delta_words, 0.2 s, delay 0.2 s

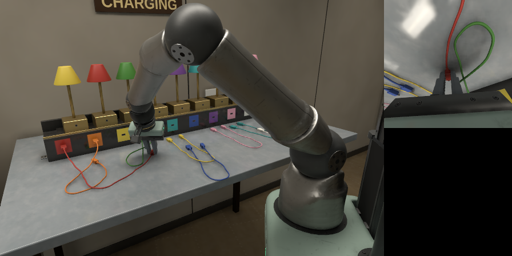R -152 358 830, 4 91 42, -100 0 9, 12. Base. Camera 377, -1 32 95, 100 3 0

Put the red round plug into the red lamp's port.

R right 17 up 8 near 6 tipaway 0 close 12 B500500500
